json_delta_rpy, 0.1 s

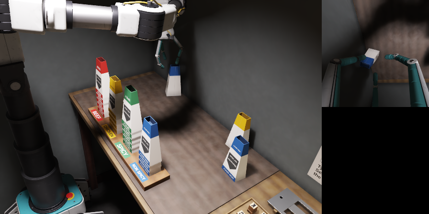R 678 -44 1022, 21 5 -98, -72 68 -12, 69, tips 0 -40 199, 36 20 200, -35 20 200. Base. Camera -37 -1039 1616, 46 67 -58, 84 -55 3

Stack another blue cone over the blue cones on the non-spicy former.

{"arm": {"position": {"x": 11.1, "y": 3.6, "z": -2.6}, "rotation": {"roll": -0.4, "pitch": -0.3, "yaw": -0.8}}}
